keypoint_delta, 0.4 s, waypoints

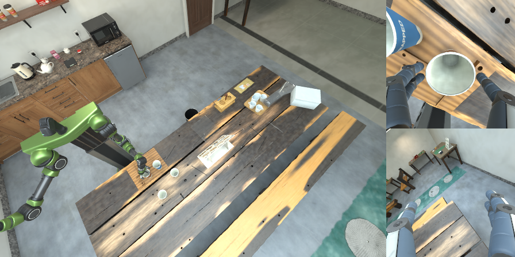R -1181 1026 -314, 36 51 -78, -91 37 -18, 126, tips 0 -75 146, 12 74 147, -12 74 147. L -616 1714 364, 0 100 0, -36 0 -93, 100, tips 0 59 146, 12 -58 147, -12 -58 146. Base. Camera 1850, -6 89 46, 100 6 0

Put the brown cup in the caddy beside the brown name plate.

R500500500t500500500i500500500m500500500 L500501500508499522492499478t500489500i500512500m500513500 B500501500
